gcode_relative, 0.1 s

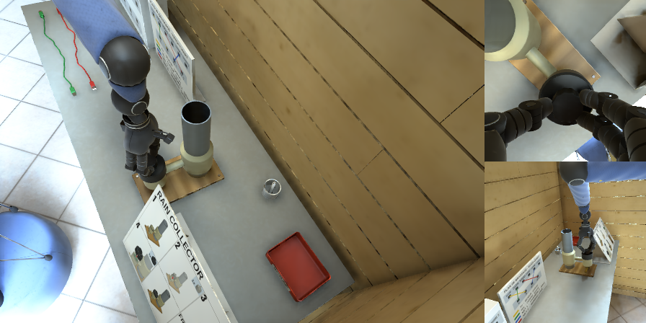R 489 -635 192, 0 0 -100, -99 -15 0, 30, tips 0 -27 175, 15 26 178, -15 26 177. Base. Camera 178 -982 971, 49 12 -87, 43 -89 12

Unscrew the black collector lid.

G91 G1 X0.1 Y0.5 Z0.9 A0.1 B0.1 C10.6 S15.3
